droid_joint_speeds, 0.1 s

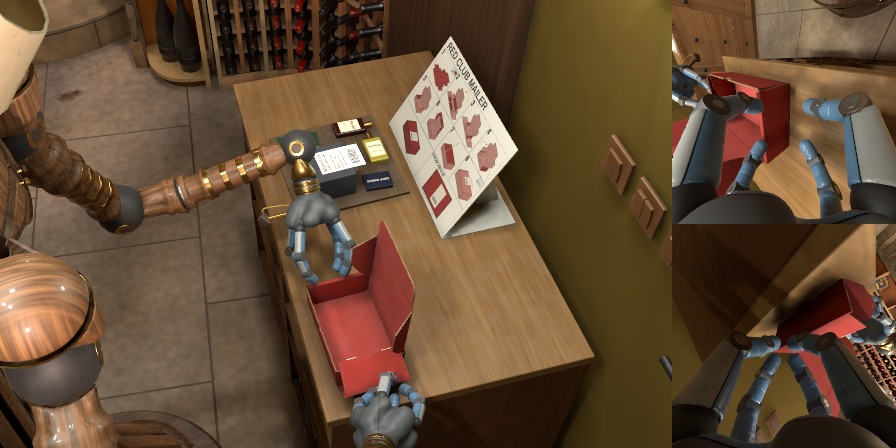R joints 95 46 -114 106 91 -37 -73, 622 -213 860, 51 72 -47, 7 51 86, 22, tips 0 -21 179, 20 0 179, 0 21 179, -21 0 179. L joints 53 21 -57 96 63 -100 -31, 608 124 857, -6 -69 -72, -66 57 -49, 81, tips 0 49 179, 51 -2 179, 1 -51 179, -49 0 179. Torso joints 411. Base. Camera 224 -901 2329, 24 59 -77, 93 -38 0

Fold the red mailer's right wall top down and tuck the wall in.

[-0.09, -0.03, -0.04, 0.07, -0.22, 0.10, 0.24, 0.89, 0.000, 0.000, 0.000, 0.000, 0.000, 0.000, 0.000, 0.000, 0.000, 0.000, 0.000, 0.000, 0.00, 0.00, 0.00, 0.00, 0.00, 0.00, 0.00, 0.66, 0.000, 0.000, 0.000, 0.000, 0.000, 0.000, 0.000, 0.000, 0.000, 0.000, 0.000, 0.000, -0.001, 0.000, 0.000, 0.00]
